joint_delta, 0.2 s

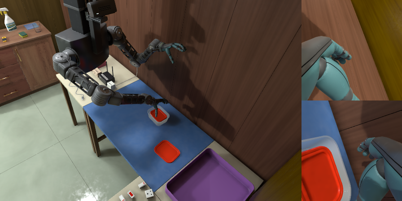R joints 74 6 -112 69 60 -16 -17, 571 139 104, 52 6 -85, -8 100 3, 96, tips 15 -32 111, 21 125 111, 4 125 112, -13 126 109. L joints 18 25 0 130 16 -41 28, 590 242 557, 88 -28 -38, -43 -10 -90, 96, tips 15 12 123, 21 -106 124, 4 -106 125, -13 -107 122. Torso joints 450. Base. Camera 1040 -880 1312, -35 62 -70, 84 54 6

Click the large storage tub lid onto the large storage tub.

R490505508503463502507500t500500499i500499500m500500500r500500500 B500500500
